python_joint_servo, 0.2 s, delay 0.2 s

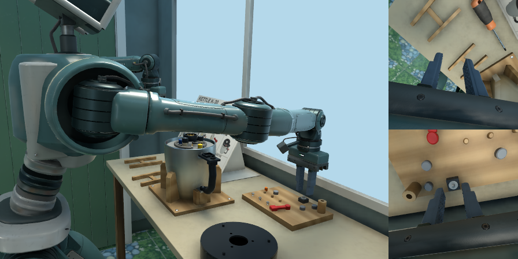R joints 83 13 -88 35 -94 84 -160, 639 -185 839, 1 0 -100, -3 100 0, 28. L joints 134 77 -123 124 -77 94 80, 347 334 986, 0 1 -100, 59 -81 0, 34. Torso joints 343. Base. Camera -63 -829 1207, 45 87 -21, 89 -46 1
right.servo_j([1.440, 0.229, -1.537, 0.614, -1.646, 1.463, -2.784])
right.gripper.move(0.028)
left.servo_j([2.346, 1.344, -2.147, 2.156, -1.342, 1.640, 1.399])
left.gripper.move(0.034)
torso.move(0.343)
base.move(0.000, 0.000, 0.000)

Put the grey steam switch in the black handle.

right.servo_j([1.407, 0.214, -1.544, 0.585, -1.655, 1.425, -2.762])
